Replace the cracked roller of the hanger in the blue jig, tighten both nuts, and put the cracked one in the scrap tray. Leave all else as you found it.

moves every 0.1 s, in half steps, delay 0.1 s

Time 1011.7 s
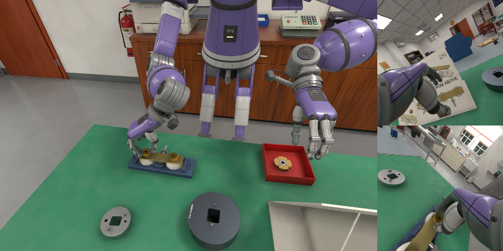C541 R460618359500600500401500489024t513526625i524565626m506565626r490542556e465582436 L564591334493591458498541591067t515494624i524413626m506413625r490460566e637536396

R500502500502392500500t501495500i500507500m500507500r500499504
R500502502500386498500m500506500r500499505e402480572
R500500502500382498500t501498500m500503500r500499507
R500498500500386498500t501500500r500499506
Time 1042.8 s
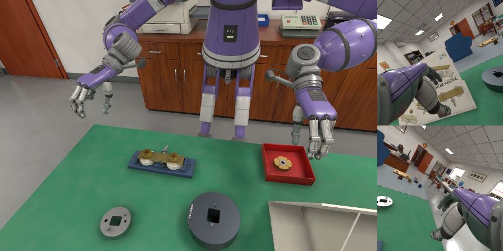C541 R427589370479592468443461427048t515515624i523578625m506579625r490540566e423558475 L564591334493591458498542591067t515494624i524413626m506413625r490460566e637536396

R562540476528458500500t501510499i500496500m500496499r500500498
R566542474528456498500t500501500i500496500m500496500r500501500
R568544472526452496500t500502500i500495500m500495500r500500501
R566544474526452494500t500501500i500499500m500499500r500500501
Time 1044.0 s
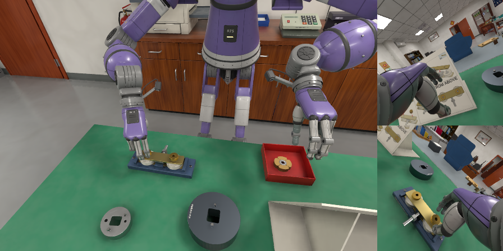C541 R460618359500600500514500401036t515521624i524572625m507572625r490540566e430565453 L564591334493591458498541591067t515494624i524413626m506413625r490460566e637536396

hold
hold
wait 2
R500500500500502500500t500502500i500497500m500498500
R500502500500504500500t500505500i500495500m500495500
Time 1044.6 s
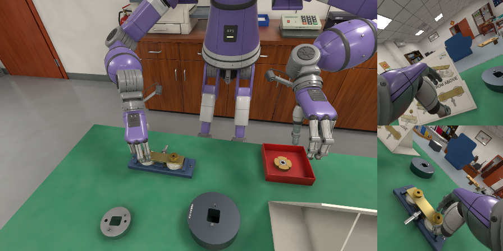C541 R460619359500600500514500401036t515521624i524572625m507572625r490540566e430564453 L564591334493591458498541591067t515494624i524413626m506413625r490460566e637536396

R500502500500504500500i500495500
R500500500500504500500i500495500m500495500
R500498500500504500500t500503500i500495500m500495500
R500500500500506500500t500503500i500494500m500495500
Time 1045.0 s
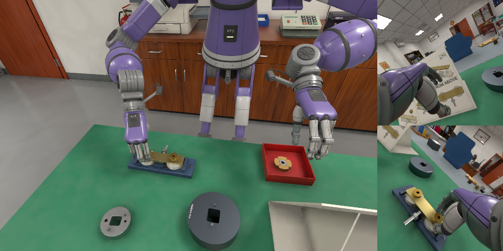C541 R460619359500600500511500401025t515526624i524566626m506566625r490540566e430565453 L564591334493591458498541591067t515494624i524413626m506413625r490460566e637536396

R500500500500510500500t500503500i500499500m500495500
R500500500500516500500t500499500m500495500
R502500500500534500500t501500500i500497499m500499500
R502502500500554500500t501508498i499492498m500497498r500500499
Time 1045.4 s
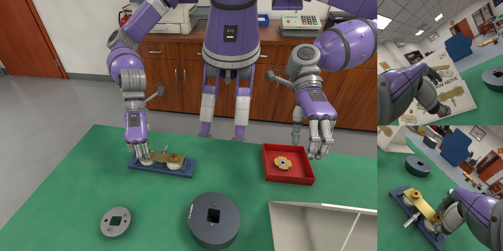C541 R460619359500600500502500400022t514526624i524565626m507562626r490540566e432567453 L564591334493591458498541591067t515494624i524413626m506413625r490460566e637536396

R502502502500568500500t502517496i499490498m499494497r500500497
R500500502498572502500t503523493i498489496m499490495
R500500500500574502500t506522493r500500497
R500500500500568500500t508521494r500500497
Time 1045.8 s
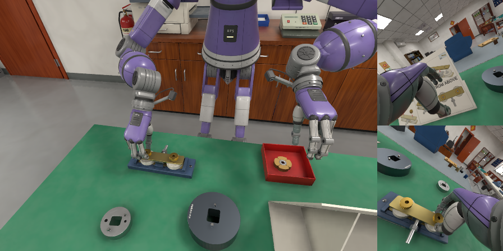C541 R460619359500600500455500411019t510528624i525562625m506562625r490540563e442575450 L564591334493591458498541591067t515494624i524413626m506413625r490460566e637536396

R500498500500544500500i498490497
R498498500500518502500t509520494m500489496r500500497
hold
Rt510520494m500489495r500501497
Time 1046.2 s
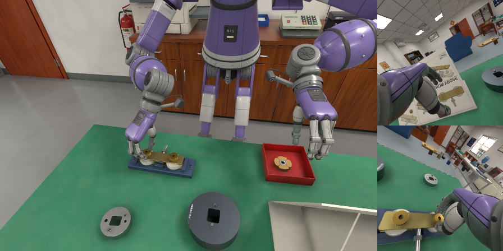C541 R460619359500600500434500425018t511529624i525560625m506563625r490541559e446578447 L564591334493591458498541591067t515494624i524413626m506413625r490460566e637536396

hold
hold
R498500500500498500500t505511498i498496499m499494498
R498500500500496500500t499500500i500501500m500500501r500499501
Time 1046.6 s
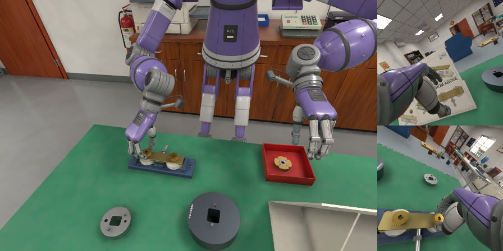C541 R460619359500600500434500425018t512528624i525560625m506562625r490541557e446578447 L564591334493591458498542591067t515494624i524413626m506413625r490460566e637536396

R498500500500494500500t499499500m500501500
R500500500500492500500t500499500i500501500m500502500
R500500500500486500500t500499500i500502500m500503500
R500500500500474500500t500499500i500503500m500503500
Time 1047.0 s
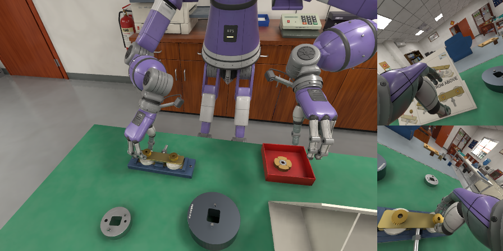C541 R460619359500600500438500422023t511526624i525563625m506564626r490540558e445577448 L564591334493591458498541591067t515494624i524413626m506413625r490460566e637536396

R500502500500440500500t502494500i500509500m500507500r500500503e450468522
R500502500502408500500t503494500i499507500r500500505
R500500502502394498500t503497500r500500506
R500498500500398498500t502501500
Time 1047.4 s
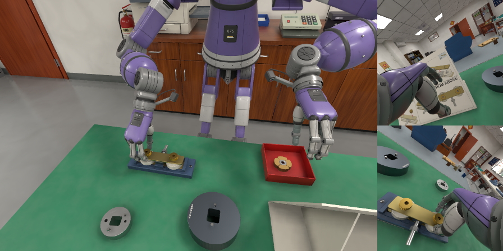C541 R460619359499600501482501402036t513520624i525570625m506571626r490540562e433568453 L564591334493591458498541591067t515494624i524413626m506413625r490460566e637536396

R498498498498432498500r500500503
Ri499500500
hold
R500498500500500498500
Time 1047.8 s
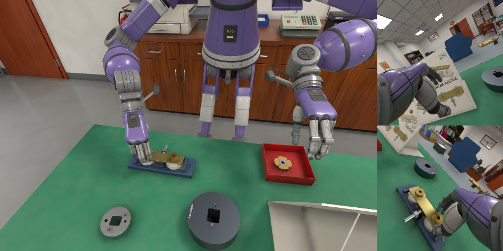C541 R460619359499600500522500402035t515522624i524571625m506572626r490540566e429563452 L564591334493591458498541591067t515494624i524413626m506413625r490460566e637536396

hold
R500500500
hold
hold
R500500500500502500500t500505500i500495500m500494500
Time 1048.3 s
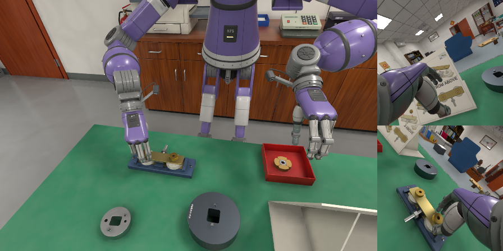C541 R460619359500600500522500402034t515522624i523571625m506572626r490540566e429563453 L564591334493591458498541591067t515494624i524413626m506413625r490460566e637536396

R500500500500504500500
R500500500500504500500t500505500i500495500m500494500
R502500500500504500500t500504500i500495500m500494500
R502500500500504500500t500499500i500495500m500494500
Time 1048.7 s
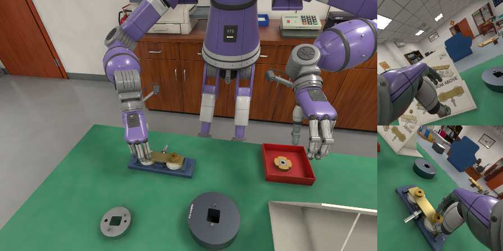C541 R460619359500600500519500402023t515526625i524565626m506564626r490540566e430564453 L564591334493591458498542591067t515494624i524413626m506413625r490460566e637536396

R500500500500506500500i500499500m500494500
R500500500500508500500t501505499i500498499m500498499
R500502502500518500500t502513497i499494498m500495497r500500498
R500502502500544500500t502515497i499493498m500495497r500500497
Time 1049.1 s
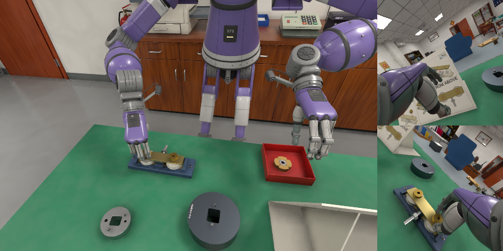C541 R460619359500600500511500401020t514527624i524564625m506561626r490540565e430565453 L564591334493591458498541591067t515494624i524413626m506413625r490460566e637536396

R502500500500572500500t502515497i499492498m500493497
R502500500500582500500t503516496i499491498m500492497r500500497
R502500500500578502500t506517495i498491497m499491496r500500497
R502500500500574502500t509519494i498491497m499489495e552534472
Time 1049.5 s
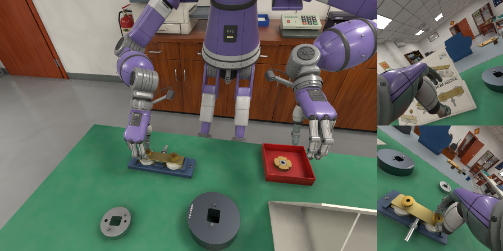C541 R460619359500600500460500408017t509529624i524561625m507561625r490540561e439574451 L564591334493591458498541591067t515494624i524413626m506413625r490460566e637536396

R502500500500568502500t511520494r500501497
R504498498500544500500i498490497
R504498498t513520494i497489496m500492496r500501497
Ri498487496m500495498
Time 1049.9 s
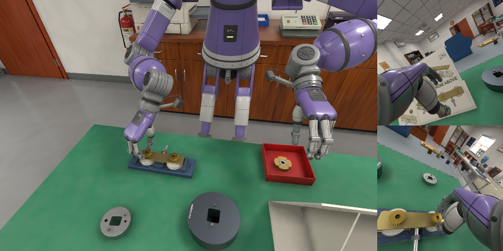C541 R459619360500600500432501426014t509531623i524563625m506557624r490541558e446577447 L564591334493591458498541591067t515494624i524413626m506413625r490460566e636536396

hold
Rt513518494r500501499
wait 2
Rt507509498i498493498m500498499
Rt499500500i500499500m500501500r500499500
Rt500499500i500501500
Rt501499500i500502500m500502500
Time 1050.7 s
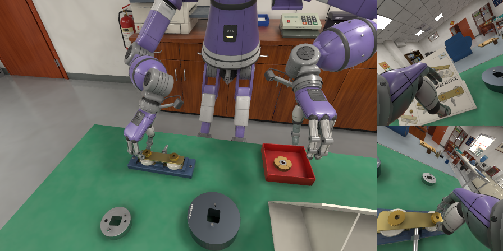C541 R459619360500600500432500426016t508530623i525564626m506558624r490542556e446577447 L564591334493591458498542591067t515494624i524413626m506413625r490460566e637535396

Rt502498500i500502500m500502500
Rt502498500i500503500m500502500
Rt505492500i500507499m500511500r500499504
Rt506485500i499512499m500519500r500499505
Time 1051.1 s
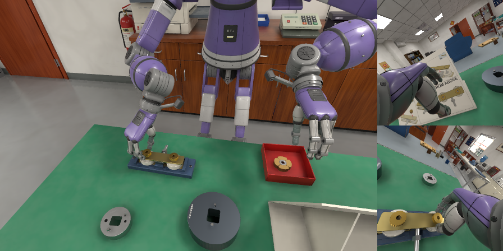C541 R460619359500600500432500426023t509527623i525567626m506562624r490542556e446577447 L564591334493591458498542591067t515494624i524413626m506413625r490460566e637535396

Rt505481501i499515500m500525500r500500507
Rt502488500i499512500m500515500r500500506
Rt501495500i500507500m500505500
Rm500499501
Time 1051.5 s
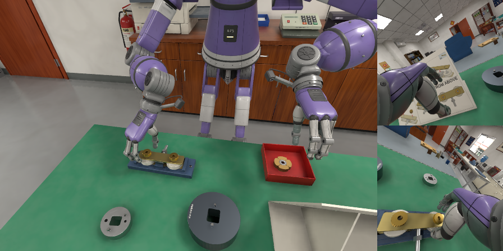C541 R460619359500600500433501426060t514509624i524583625m506586624r490541565e446577447 L564591334493591458498541591067t515494624i524413626m506413625r490460566e637535396

hold
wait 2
R500498500
hold
hold
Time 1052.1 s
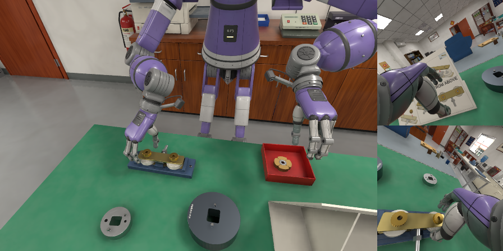C541 R460619359500600500433500426061t515509624i524584625m506584625r490541565e446577447 L564591334493591458498541591067t515494624i524413626m506413625r490460566e637535396

R500498500
hold
R498486500
R498466500
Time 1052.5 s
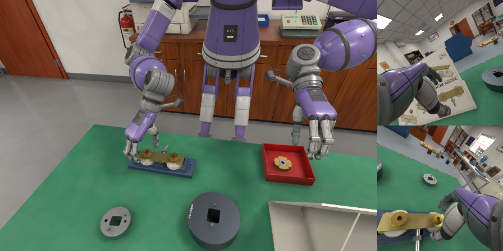C541 R460618359500600500433500426061t515509624i524584625m506584625r490541565e446577447 L564591334493591458498541591067t515494624i524413626m506413625r490460566e637536396

R490446504496500502500
R474436510492500506500
R450436520486500510500e454474532
R428440528480500514500e442468554
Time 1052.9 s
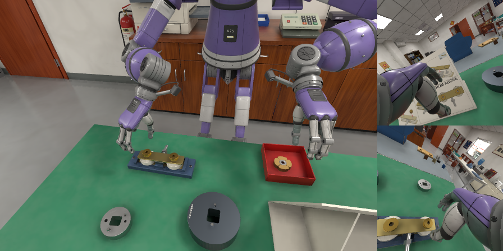C541 R454605361496600494433493426061t515509624i524584625m506584625r490541565e440574449 L564591334493591458498541591067t515494624i524413626m506413625r490460566e637535396

R418446534476500516500e440466570
R414446536474500518500e442460578
R416448534474500516500e446454576
R420452530476500516500e454448572
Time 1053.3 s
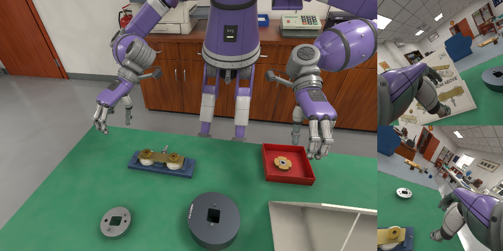C541 R437594367485596476435472429061t515509624i524584625m506584625r490541565e428565465 L564591334493591458498542591067t515494624i524413626m506413625r490460566e637536396

R428458528480500514500
R446466522484500510500
R468482514490500506500
R486490506
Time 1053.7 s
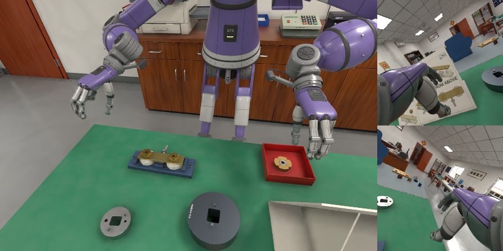C541 R424586372477591465438459434061t515509624i524584625m506584625r490541565e422556476 L564591334493591458498541591067t515494624i524413626m506413625r490460566e636535396

R496498500
hold
hold
hold
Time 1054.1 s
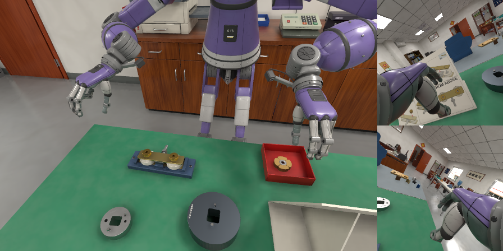C541 R424586372477591465438458434061t515509624i524584625m506584625r490541565e422556476 L564591334493591458498541591067t515494624i524413626m506413625r490460566e636535396

hold
hold
hold
hold
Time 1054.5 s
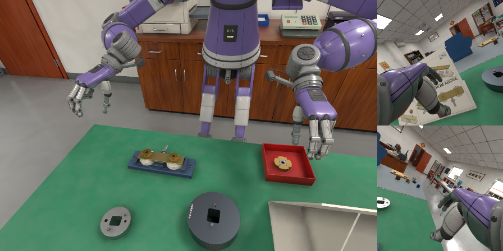C541 R424586372477591465438459434061t515509624i524584625m506584625r490541565e422556476 L564591334493591458498542591067t515494624i524413626m506413625r490460566e636535396

hold
hold
hold
hold
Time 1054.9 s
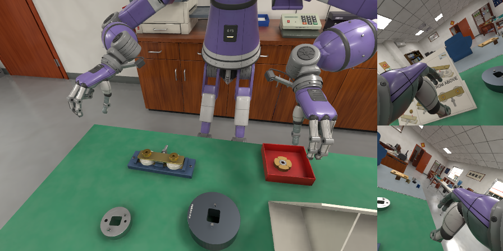C541 R424586372477591465438459434061t515509624i524584625m506584625r490541565e422556476 L564591334493591458498542591067t515494624i524413626m506413625r490460566e636535396

done
